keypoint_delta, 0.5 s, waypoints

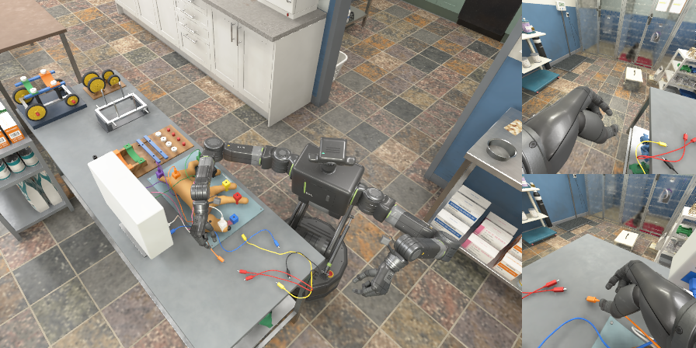R -148 1347 753, 46 84 -27, -50 0 -87, 12, tips 15 28 125, 15 65 126, 6 44 74, -10 40 66, -22 39 60. L 387 1194 513, -66 74 12, 18 0 98, 10, tips 15 -29 125, 15 -64 126, 6 -44 74, -10 -40 66, -22 -39 60. Base. Camera 1446, 3 76 65, 100 -5 0

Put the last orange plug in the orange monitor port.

R512550489495502506502503513t500500500i500500500m500500500l500500500 L500500500500500496501500504t500500499i501499500m500500500r500500500l500500500 B500500500
